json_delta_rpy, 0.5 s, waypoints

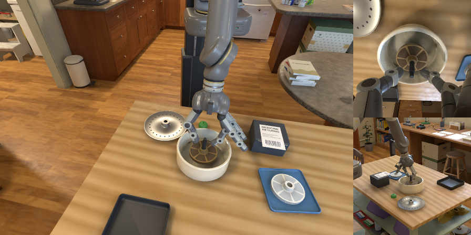R 612 -83 113, 25 -7 -97, 26 97 0, 38, tips 0 -32 176, 30 125 157, 0 29 178, -30 122 159. Base. Camera 1043 -203 594, -75 4 -66, 5 100 0

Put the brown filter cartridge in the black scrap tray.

{"arm": {"position": {"x": -0.5, "y": 0.1, "z": -35.6}, "rotation": {"roll": -0.1, "pitch": -0.2, "yaw": 0.1}, "grip": 0.23, "thumb": {"thumb_x": 0.0, "thumb_y": 0.7, "thumb_z": 0.6}, "index": {"index_x": 0.0, "index_y": 0.1, "index_z": 0.3}, "middle": {"middle_x": 0.0, "middle_y": -0.8, "middle_z": 0.4}, "ring": {"ring_x": 0.0, "ring_y": 1.9, "ring_z": -1.4}}}
